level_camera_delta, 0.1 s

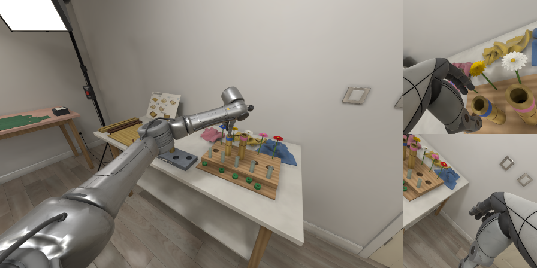R 483 151 107, 0 100 0, 36 0 93, 104, tips 9 -10 133, 25 112 135, 7 113 135, -11 113 131. L 156 328 681, 0 100 -1, -10 -1 -99, 52, tips 13 -16 134, 25 -85 135, 7 -85 135, -11 -43 71. Base. Head 21 27. Camera 522, 0 45 89, 100 0 0

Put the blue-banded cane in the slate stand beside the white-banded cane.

R499500500500500500500 L504501499500500500501t500500500i500500500r500499500 B500500500
